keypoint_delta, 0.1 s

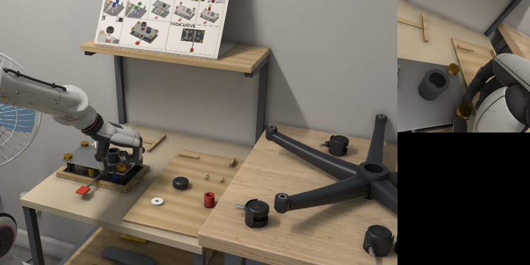R -220 729 1233, 3 100 3, 84 -4 55, 16, tips 25 40 154, 25 90 157, 9 63 103, -14 59 91, -31 57 82. Base. Camera 785, 0 44 90, 100 -1 0

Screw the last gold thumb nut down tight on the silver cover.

R500500500504500502496500497t485504500i514496500m500500500r500500500l500500500 B500500500
